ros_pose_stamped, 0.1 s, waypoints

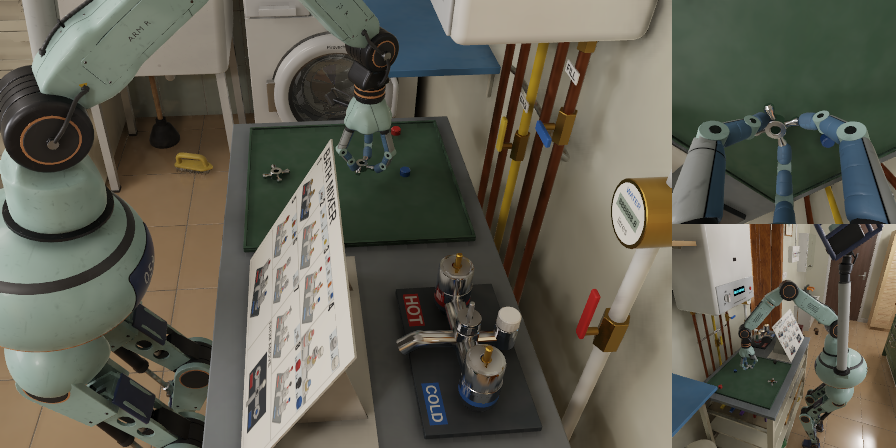R 473 238 64, -1 0 -100, 94 35 -1, 40, tips 0 -28 146, 24 14 146, -24 15 147. Base. Camera 349 -807 827, 4 75 -66, 100 -6 0
pose: {position: {x: 0.4725, y: 0.2384, z: 0.0644}, orientation: {x: -0.570, y: -0.821, z: 0.003, w: 0.002}}
gripper: {position: 0.0396}
thumb: {thumb_x: 0.0000, thumb_y: -0.0277, thumb_z: 0.1464}
index: {index_x: 0.0237, index_y: 0.0143, index_z: 0.1459}
middle: {middle_x: -0.0239, middle_y: 0.0147, middle_z: 0.1467}
base: {forward: 0.0000, left: 0.0000, turn_left: 0.000}

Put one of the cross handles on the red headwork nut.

pose: {position: {x: 0.4849, y: 0.1669, z: 0.0777}, orientation: {x: -0.570, y: -0.821, z: 0.002, w: 0.003}}
gripper: {position: 0.0252}
thumb: {thumb_x: 0.0000, thumb_y: -0.0161, thumb_z: 0.1424}
index: {index_x: 0.0117, index_y: 0.0073, index_z: 0.1412}
middle: {middle_x: -0.0102, middle_y: 0.0057, middle_z: 0.1413}
base: {forward: -0.0006, left: 0.0002, turn_left: 0.000}
